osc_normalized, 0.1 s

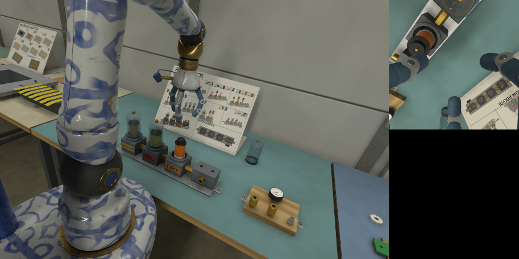R 427 16 205, 0 1 -100, 98 21 0, 66, tips 0 -41 146, 35 21 146, -35 21 147. Base. Camera -152 -301 510, 80 36 -48, 47 -87 13

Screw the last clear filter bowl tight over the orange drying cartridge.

[0.073, -0.096, -0.011, 0.000, 0.000, 0.112, 0.07, 0.000, 0.000, 0.000, 0.000, 0.000, 0.000, 0.000, 0.000, 0.000, 0.000, 0.000, 0.000]
